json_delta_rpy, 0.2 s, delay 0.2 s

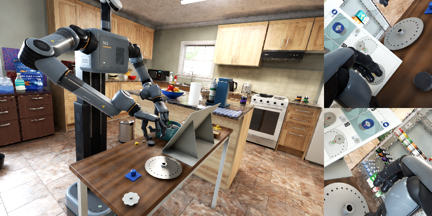R 585 -154 150, 31 4 -95, 83 47 30, 49, tips 17 14 124, 26 79 125, 6 79 125, -13 40 67. L 464 79 120, 7 0 -100, -91 42 -7, 58, tips 17 -9 124, 27 -84 125, 6 -84 124, -13 -40 67. Camera 955 -721 451, -51 83 -24, 84 54 9

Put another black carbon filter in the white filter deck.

{"right": {"position": {"x": 11.1, "y": -25.6, "z": 0.0}, "rotation": {"roll": 1.5, "pitch": -2.1, "yaw": -7.0}}, "left": {"position": {"x": -1.5, "y": -21.1, "z": -24.0}, "rotation": {"roll": 0.4, "pitch": 1.5, "yaw": -2.5}}}
